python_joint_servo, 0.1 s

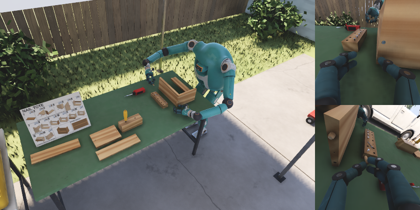R joints 56 58 -29 77 122 -61 -13, 591 -189 81, 20 86 -46, 89 3 45, 0, tips 0 -10 145, 12 8 147, -12 4 145. L joints 47 51 -27 71 134 -66 -5, 550 177 33, 14 -96 -25, -99 -14 -4, 49, tips 0 33 145, 12 -33 146, -12 -33 146. Torso joints 422. Base. Camera 1526 1211 1359, -43 -59 -68, -83 55 5
right.servo_j([0.979, 1.009, -0.513, 1.341, 2.131, -1.073, -0.232])
right.gripper.move(0.000)
right.move_thumb(0.000, -0.010, 0.145)
right.move_index(0.012, 0.008, 0.147)
right.move_middle(-0.012, 0.004, 0.145)
left.servo_j([0.828, 0.890, -0.464, 1.244, 2.330, -1.148, -0.082])
left.gripper.move(0.049)
left.move_thumb(0.000, 0.033, 0.145)
left.move_index(0.012, -0.033, 0.146)
left.move_middle(-0.012, -0.033, 0.146)
torso.move(0.422)
base.move(0.000, 0.000, 0.000)

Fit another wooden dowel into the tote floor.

right.servo_j([0.802, 1.008, -0.425, 1.399, 2.250, -1.036, -0.282])
right.move_thumb(0.000, -0.008, 0.144)
right.move_index(0.012, 0.004, 0.145)
left.move_thumb(0.000, 0.034, 0.145)
left.move_index(0.012, -0.034, 0.146)
